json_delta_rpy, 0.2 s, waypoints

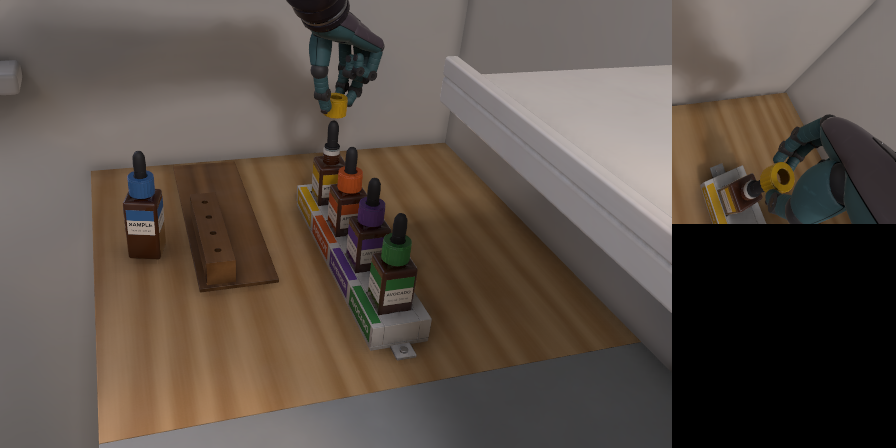R 639 -229 186, 0 0 -100, 100 -1 0, 26, tips 15 27 124, 23 68 125, 6 69 125, -10 42 58, -22 41 52. Base. Camera -84 -709 534, 71 46 -53, 57 -82 7

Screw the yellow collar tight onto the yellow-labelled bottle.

{"arm": {"position": {"x": -1.7, "y": -1.1, "z": -16.0}, "rotation": {"roll": 0.1, "pitch": 0.1, "yaw": 0.4}, "grip": 0.12, "thumb": {"thumb_x": 1.0, "thumb_y": 6.5, "thumb_z": -1.1}, "index": {"index_x": 0.4, "index_y": -2.2, "index_z": 0.0}, "middle": {"middle_x": -0.2, "middle_y": -3.0, "middle_z": -0.8}, "ring": {"ring_x": -0.2, "ring_y": -0.5, "ring_z": 0.4}, "little": {"little_x": 0.8, "little_y": -0.4, "little_z": 0.6}}, "base": {"forward": 0.0, "left": 0.1, "turn_left": 0.0}}
